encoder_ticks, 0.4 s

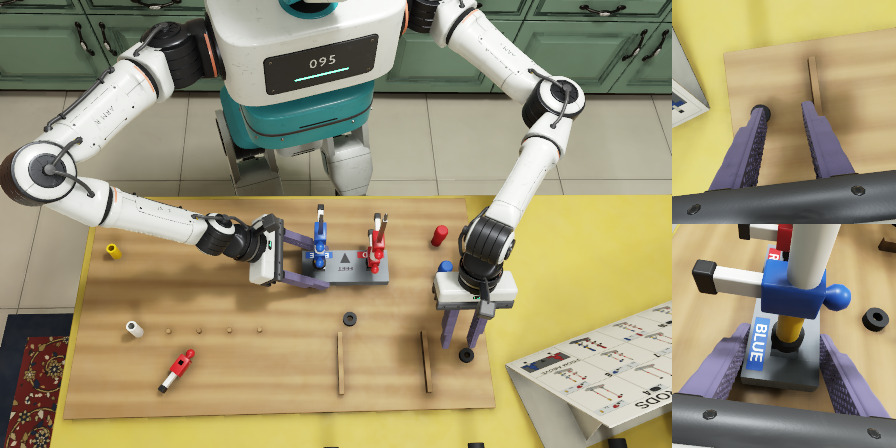R joints 107 49 -147 125 -44 -4 -61, 384 -71 32, 23 73 -65, 96 -30 0, 70. L joints 87 27 -87 79 -106 74 37, 626 116 109, 35 -11 -93, -28 -96 0, 38. Torso joints 295. Base. Camera 766 -221 1103, -39 18 -90, 32 95 5
3262,2604,378,3465,1545,2006,1352,70,3034,2361,1061,2951,842,2885,2469,38,295,0,0,2048

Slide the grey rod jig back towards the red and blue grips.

3262,2604,378,3465,1545,2006,1352,88,3034,2361,1061,2951,842,2885,2469,38,295,0,0,2048
